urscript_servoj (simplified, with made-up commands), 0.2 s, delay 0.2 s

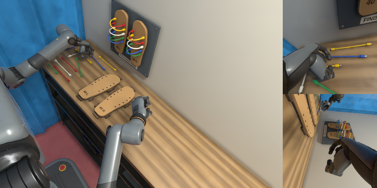R joints 3 41 -21 131 26 -35 -41, 580 -141 137, 87 -2 -49, 19 93 30, 8, tips 17 29 107, 25 64 109, 6 44 75, -13 40 67. L joints 11 35 10 102 37 -82 34, 580 422 36, 3 -35 -94, -90 -42 13, 8, tips 17 -29 108, 25 -64 109, 6 -44 75, -13 -40 67. Torso joints 616. Base. Camera 166 -424 779, 51 42 -75, 75 -65 15
right: servoj([0.0568, 0.7165, -0.3603, 2.2914, 0.4532, -0.6079, -0.7107])
right: rq_move(233)
right: set_thumb([0.017, 0.029, 0.107])
right: set_index([0.025, 0.064, 0.109])
right: set_middle([0.006, 0.044, 0.075])
right: set_ring([-0.013, 0.040, 0.067])
left: servoj([0.1887, 0.6174, 0.1809, 1.7832, 0.6447, -1.4286, 0.6004])
left: rq_move(234)
left: set_thumb([0.017, -0.029, 0.108])
left: set_index([0.025, -0.064, 0.109])
left: set_middle([0.006, -0.044, 0.075])
left: set_ring([-0.013, -0.040, 0.067])
set_torso([0.616])
set_base([0.000, 0.000, 0.0000])

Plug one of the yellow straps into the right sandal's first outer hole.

right: servoj([0.0562, 0.7175, -0.3595, 2.2914, 0.4546, -0.6069, -0.7110])
right: set_middle([0.006, 0.043, 0.075])
right: set_ring([-0.013, 0.040, 0.066])
left: servoj([0.1846, 0.6456, 0.2214, 1.7092, 0.6878, -1.4013, 0.5276])
left: rq_move(235)
left: set_thumb([0.018, -0.029, 0.108])
left: set_index([0.025, -0.064, 0.108])
left: set_middle([0.006, -0.043, 0.075])
left: set_ring([-0.013, -0.040, 0.066])
